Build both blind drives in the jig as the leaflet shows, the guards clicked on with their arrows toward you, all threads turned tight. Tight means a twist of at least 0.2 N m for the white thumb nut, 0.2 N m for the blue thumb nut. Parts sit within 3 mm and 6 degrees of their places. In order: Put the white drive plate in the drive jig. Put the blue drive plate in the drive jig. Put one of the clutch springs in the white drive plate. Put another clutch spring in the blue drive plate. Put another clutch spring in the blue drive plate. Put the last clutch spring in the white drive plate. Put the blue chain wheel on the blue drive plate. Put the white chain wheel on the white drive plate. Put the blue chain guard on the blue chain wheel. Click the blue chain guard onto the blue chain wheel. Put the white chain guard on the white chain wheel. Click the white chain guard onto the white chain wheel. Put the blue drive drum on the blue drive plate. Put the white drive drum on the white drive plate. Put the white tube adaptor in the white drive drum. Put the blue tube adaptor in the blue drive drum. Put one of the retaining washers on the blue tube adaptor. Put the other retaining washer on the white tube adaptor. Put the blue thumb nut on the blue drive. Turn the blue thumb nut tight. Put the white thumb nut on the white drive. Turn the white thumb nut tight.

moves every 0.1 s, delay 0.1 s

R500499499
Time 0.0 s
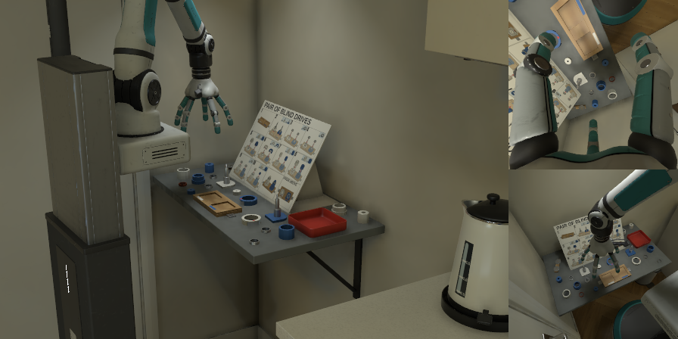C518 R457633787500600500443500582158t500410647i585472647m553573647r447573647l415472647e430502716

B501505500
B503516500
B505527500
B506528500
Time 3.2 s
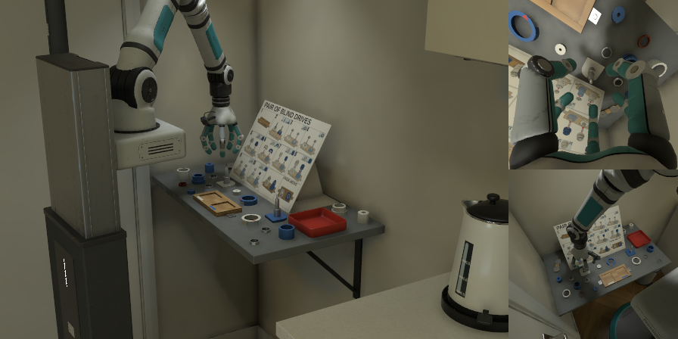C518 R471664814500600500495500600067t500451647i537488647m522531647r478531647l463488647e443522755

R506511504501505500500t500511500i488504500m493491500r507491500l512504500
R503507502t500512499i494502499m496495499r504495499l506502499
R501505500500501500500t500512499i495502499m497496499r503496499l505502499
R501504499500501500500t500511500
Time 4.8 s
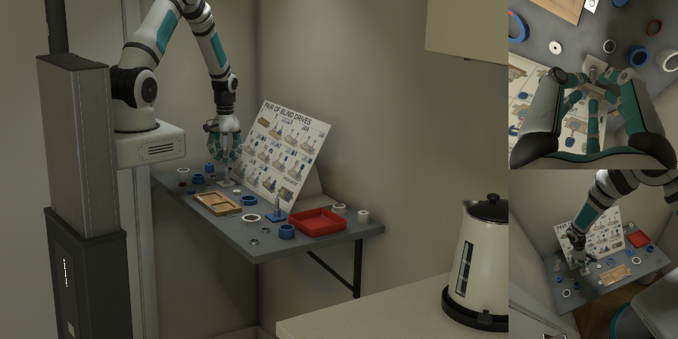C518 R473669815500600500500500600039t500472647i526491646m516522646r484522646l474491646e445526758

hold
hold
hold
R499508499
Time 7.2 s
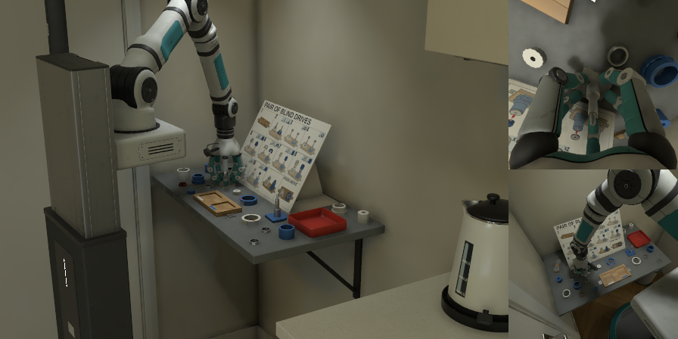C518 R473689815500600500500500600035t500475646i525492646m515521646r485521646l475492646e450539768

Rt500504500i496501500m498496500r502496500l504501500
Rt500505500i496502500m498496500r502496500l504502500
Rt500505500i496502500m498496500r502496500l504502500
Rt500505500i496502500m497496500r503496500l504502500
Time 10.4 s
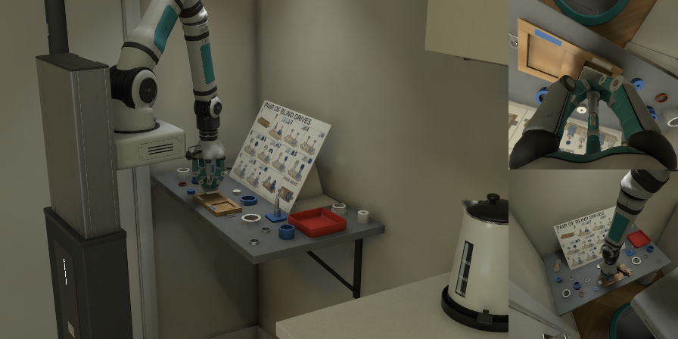C518 R462680777500600500500500600016t500485647i514495646m510513646r490514647l484495646e447520751

hold
R500506499500501500500
R499512499500502500500
R499512499t500517489i482506488r514479484l520507487
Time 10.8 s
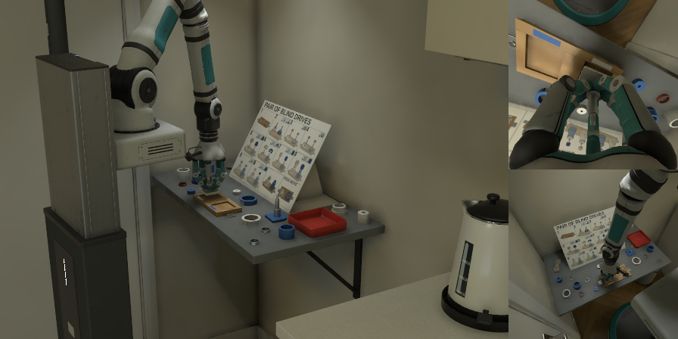C518 R462683777500600500501500600016t500485647i514495646m510513646r490514647l484495646e448522753

R499509499
R500507499
R500506499
hold
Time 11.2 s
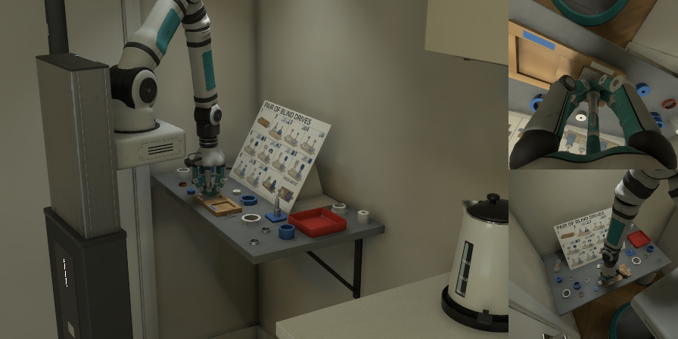C518 R462687777500600500501500600016t500485646i514495646m510513646r490514646l484495646e449525756

hold
Rt500513493i487505492m489485490r511484489l515506491
R500500498t500505498i495502498m496495497r504494497l505502498
Rt500499500i501500500m500501500r499500500l499500500
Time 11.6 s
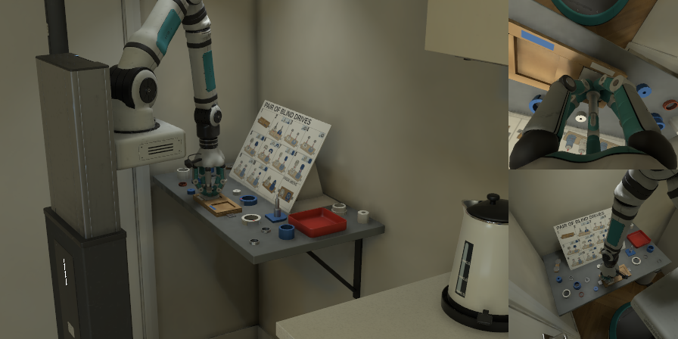C518 R462687777500600500501500600016t500485647i514495646m510513647r490515647l484495646e449525756

hold
Rt500499499m500500499r500500499
Ri501500499m500500499r500500499l499500499
Rt500497500i503499500m502502500r499502500l497499500
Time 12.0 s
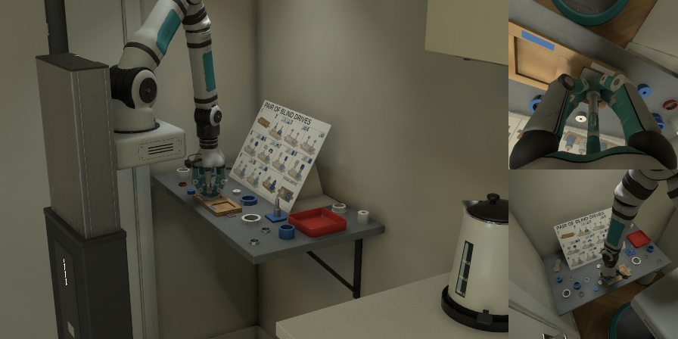C518 R462687777500600500501500600020t500483646i516495646m511515646r489516647l483494646e449525756

Rt500492500i507497500m504505500r496505500l493498500
Rt500489500i510496500m506509500r493509499l490497500
Rm505507500r495506500l493498500
Rm503504500r497503500
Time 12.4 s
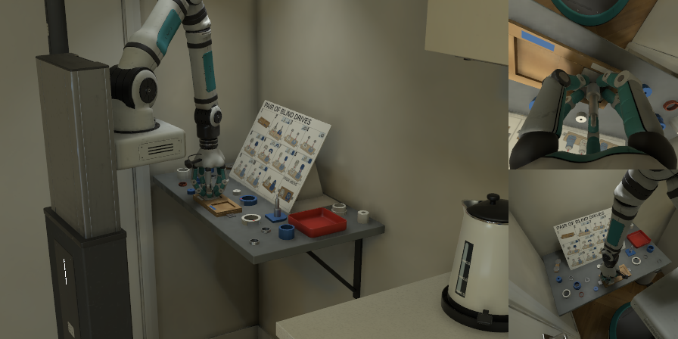C518 R462687777500600500501500600039t500473646i525491646m516522646r484523646l474492646e449525756

Ri503500501
R499498499i501500501
R499494499
R500488499
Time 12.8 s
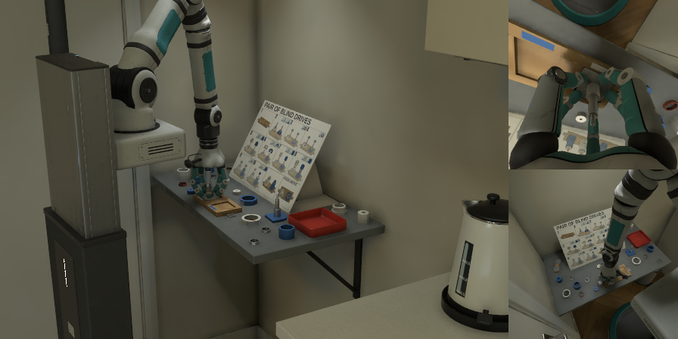C518 R461686777500600500501500600040t500472646i527491647m517522646r483523646l473492646e449524755

R500474499
R501460498
R504450495
R511450490
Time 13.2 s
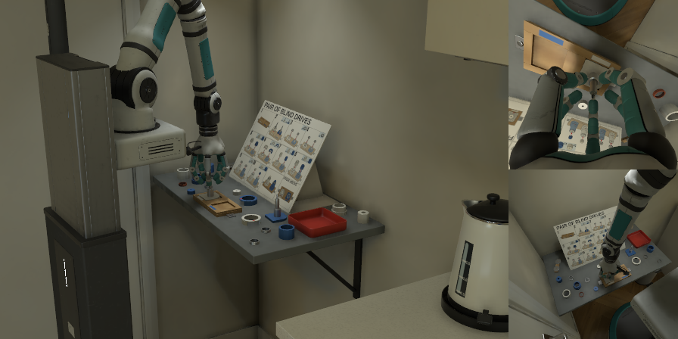C518 R462671776500600500501500600040t500472646i527491647m517522646r483523646l473492646e443514743

R526468480500501500500
R541489470
R548501465499501500500
R550503464
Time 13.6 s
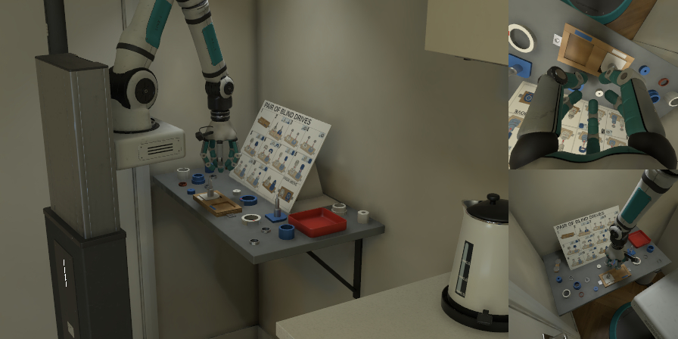C518 R477663766500600501502499600040t500472646i527491647m517522646r483523646l473492646e446509732

R549504464500501500500
R549504464500502499500
R549503464
R548503464
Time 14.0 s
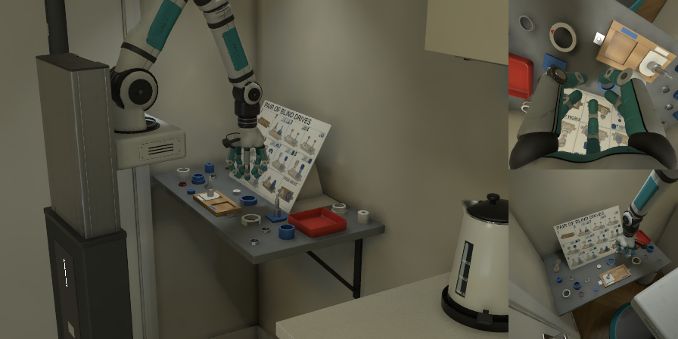C518 R498664751500600501504499600040t500472646i527491647m517522646r483523646l473492646e457512725

R544504467
R538506471499501500500
R525508481
R512508491
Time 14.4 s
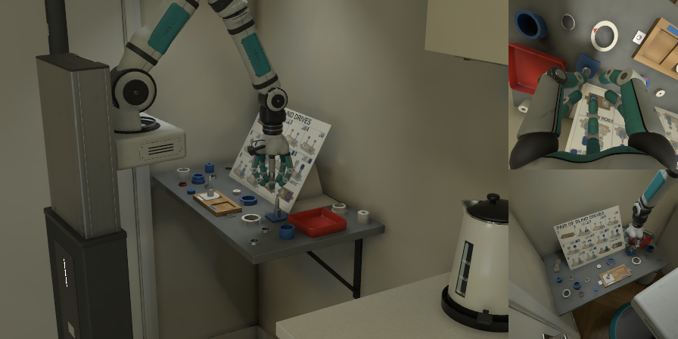C518 R514667739499600500505500600040t500472646i527491647m517522646r483523646l473492646e466516720

R503506497
R501503498
hold
hold
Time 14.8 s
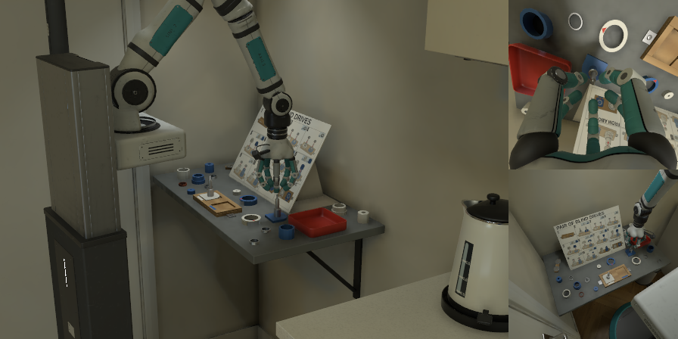C518 R515669738500600500505500600040t500472646i527491647m517522646r483523646l473492646e468517720

hold
hold
hold
hold
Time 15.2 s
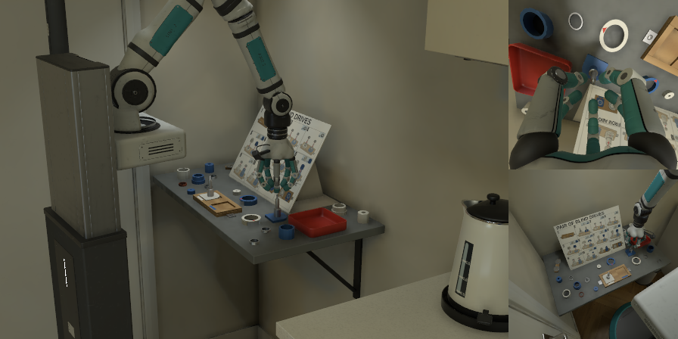C518 R515669739500600500505500600040t500472646i527491647m517522646r483523646l473492646e468517720

hold
R499508500
R499518500
R500526500
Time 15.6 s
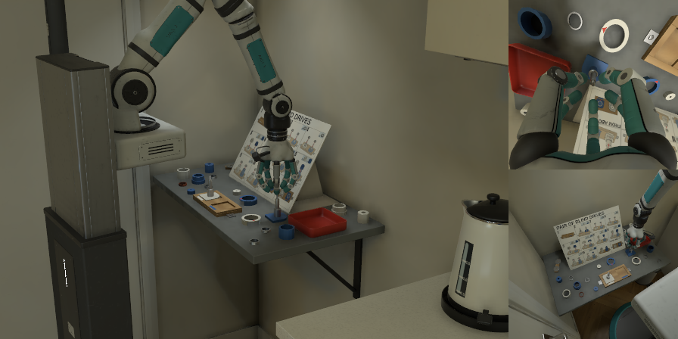C518 R515673739500600500505500600040t500472646i527491647m517522646r483523646l473492646e471520722

R500529500
R499531499
R499529499
R499522499
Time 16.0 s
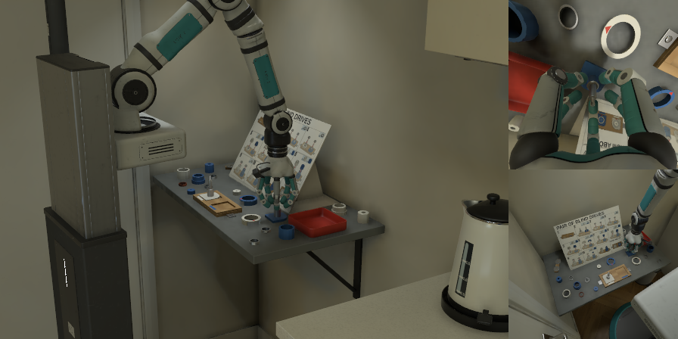C518 R515686739500600500505500600040t500472646i527491647m517522646r483523646l473492646e479528725

R499514499
R499506499
hold
R500499499
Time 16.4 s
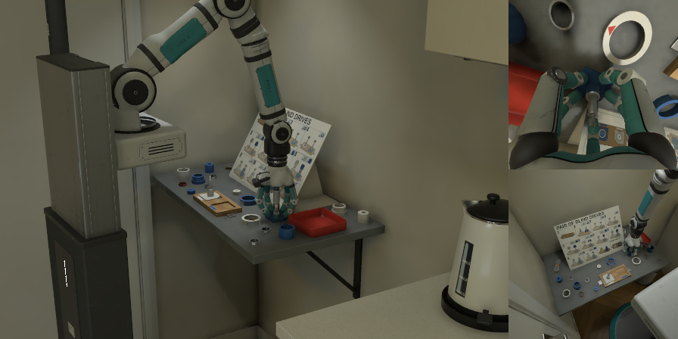C518 R515690739500600500505500600040t500472646i527491647m517522646r483523646l473492646e481531726

hold
Rt500501500i498501500m499499500r501499500l501500500
Rt500504500i495502500m497497500r503497500l504501500
hold
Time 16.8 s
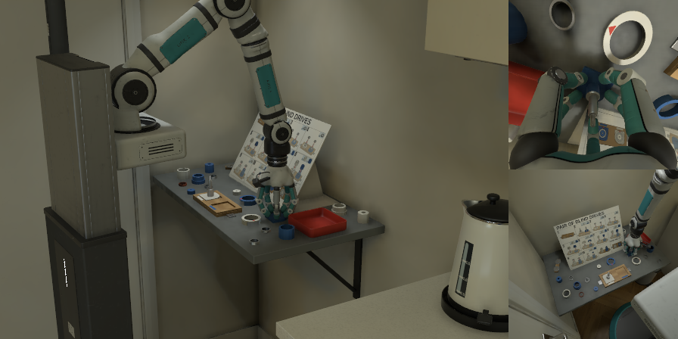C518 R515690739500600500505500600038t500473646i525492647m516522646r484522646l474492646e481531726

Rt500504500i495502500m497496500r503496500l504501500
Rt500504500i495502500m497496500r502496500l504501500
Rt500504500i495502500m497496500r502496500l504501500
Rt500504500i495501499m497496500r503496500l504501500
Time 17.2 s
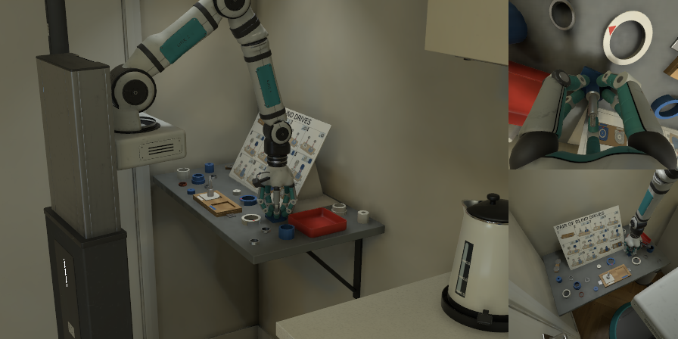C518 R515690739500600500505500600028t500478646i519494647m513517647r487518646l479493646e481531726

Rt500504500i494501499m497496500r503496500l504502500
Rt500504500i495501500m497496500r503496500l504502500
Rt500504500i496501500m497496500r503496500l505502500
Rt500504500i501500500m497496500r500500499l501500500
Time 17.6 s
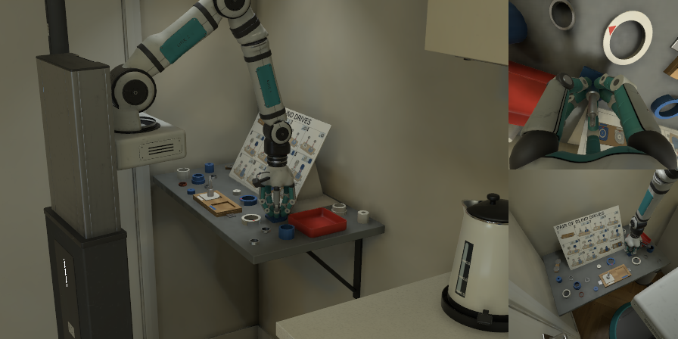C518 R515689739500600500505500600019t500483647i515495647m510514647r489515647l482494647e481531726

Rt500502499i495502497m497496497r503495497l505502497
Rt500508495i486505492m492489492r509488492l513504492
Rt500514491i478507486m487482486r513482487l521507487
R500498500t500515491i478507485m487481485r514481486l522507486
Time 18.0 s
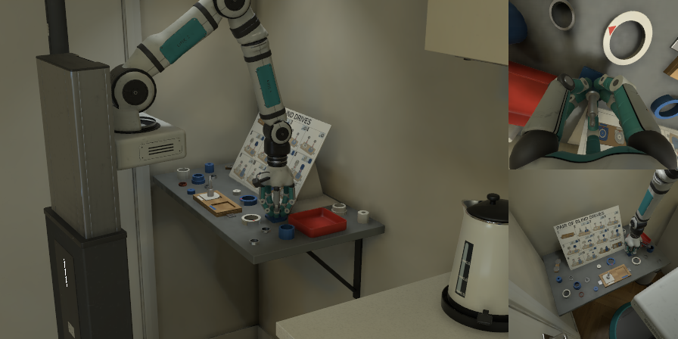C518 R515690739500600500505500600016t500484646i514495646m509512646r490514646l484494646e482531726

R500493499m487482486
R497487500i479507486
R484481505500499500500l521508486
R470479511500498500500
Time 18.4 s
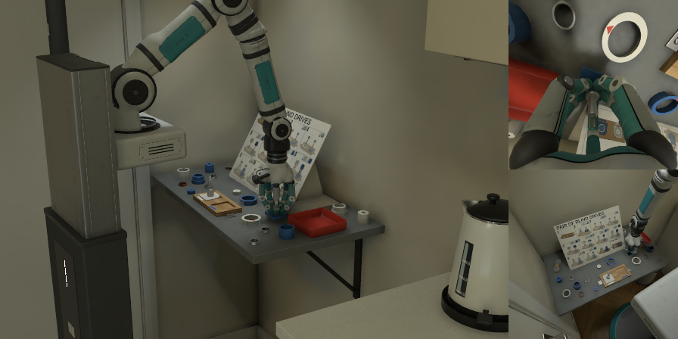C518 R512685740500600500505500600016t500484646i514495646m509512646r490513646l484494646e478527726

R457483517
R449489520500498500500
R446493522
R446494521501498500500
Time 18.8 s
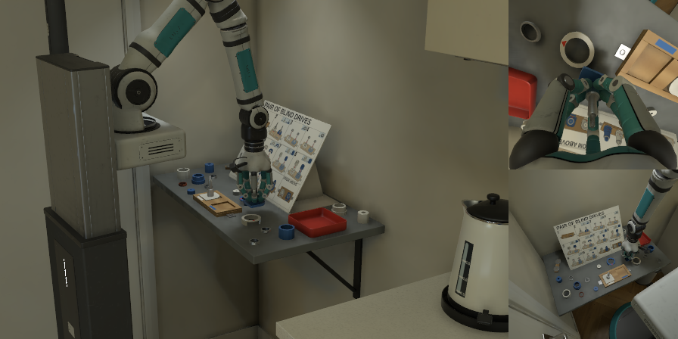C518 R489679750501600500502500600016t500484646i514495646m509512646r490514646l484495646e466520732

R450496519501498500500
R457499516500498501500
R472503510500499501500
R486504504
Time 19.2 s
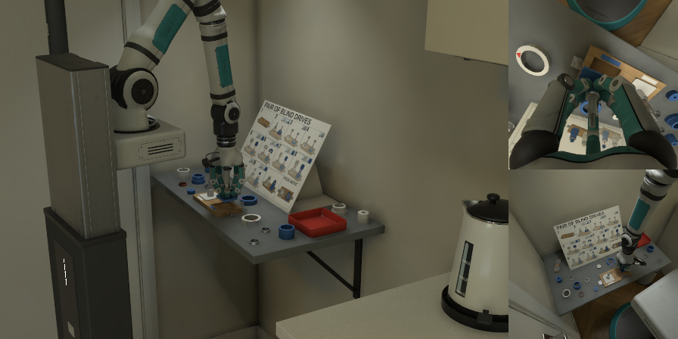C518 R475679755501600500500500600016t500484646i514495646m509512646r490514646l484495646e457518739

R494503501
R497502500
hold
hold
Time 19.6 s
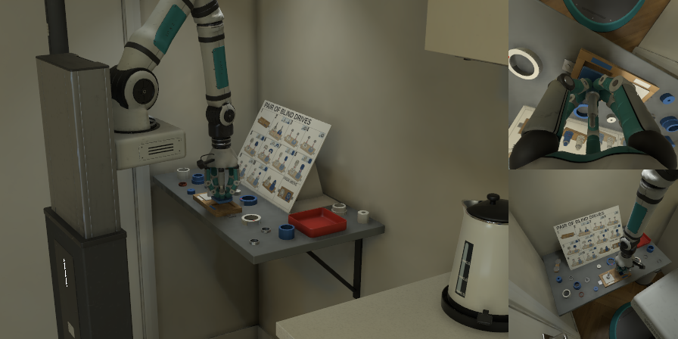C518 R473681756500600500500500600016t500484646i514495646m509512646r490514646l484495646e457519741

hold
hold
Rr512482487
hold
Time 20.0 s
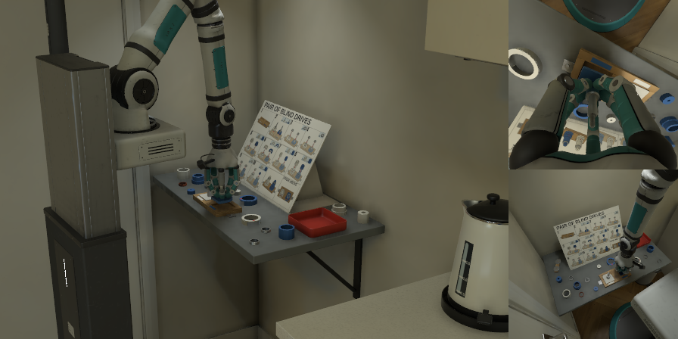C518 R473681756500600500500500600016t500484646i514495646m509512646r490514646l484495646e457519741

hold
R499505499500501500500
R499511499500502500500
R499512499
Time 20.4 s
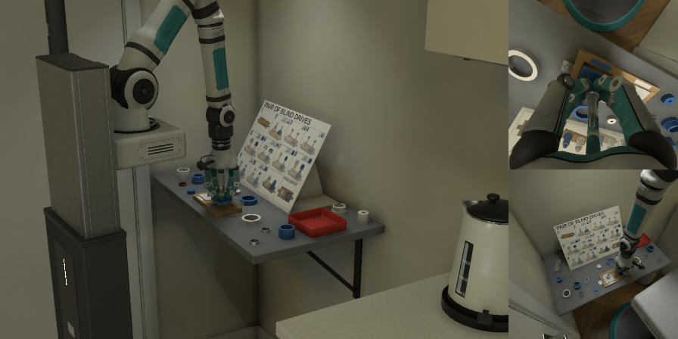C518 R473684756500600500501500600016t500484646i514495646m509512646r490514646l484495646e459521742

R500509499501501500500
R500507498
R500506498
hold
